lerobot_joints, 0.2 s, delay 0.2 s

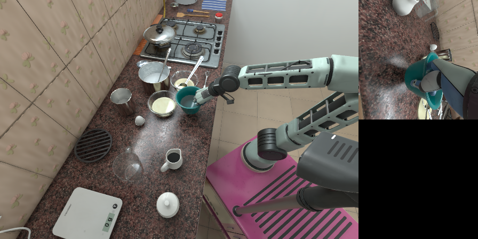R joints -45 -17 -10 131 4 32 -52, 590 151 104, 32 -23 -92, 25 96 -16, 0, tips 18 39 103, 19 52 103, 3 41 93, -9 34 86, -15 29 72. Camera 219 500 742, 46 -27 -85, -52 -86 -1
{"j1.pos": -44.9, "j2.pos": -17.0, "j3.pos": -9.7, "j4.pos": 130.8, "j5.pos": 4.2, "j6.pos": 32.1, "j7.pos": -52.5, "grip.pos": 0, "thumb_x.pos": 18.2, "thumb_y.pos": 38.8, "thumb_z.pos": 103.2, "index_x.pos": 18.5, "index_y.pos": 51.8, "index_z.pos": 103.0, "middle_x.pos": 3.3, "middle_y.pos": 41.0, "middle_z.pos": 93.3, "ring_x.pos": -8.7, "ring_y.pos": 33.8, "ring_z.pos": 85.9, "little_x.pos": -15.4, "little_y.pos": 28.9, "little_z.pos": 71.8}

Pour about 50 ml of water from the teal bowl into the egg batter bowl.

{"j1.pos": -43.8, "j2.pos": -12.7, "j3.pos": -7.2, "j4.pos": 124.3, "j5.pos": 0.7, "j6.pos": 40.5, "j7.pos": -50.1, "grip.pos": 0, "thumb_x.pos": 9.9, "thumb_y.pos": 67.6, "thumb_z.pos": 84.3, "index_x.pos": 17.5, "index_y.pos": 38.7, "index_z.pos": 97.8, "middle_x.pos": 5.4, "middle_y.pos": 31.8, "middle_z.pos": 86.5, "ring_x.pos": -8.9, "ring_y.pos": 33.6, "ring_z.pos": 85.3, "little_x.pos": -15.4, "little_y.pos": 29.5, "little_z.pos": 72.5}
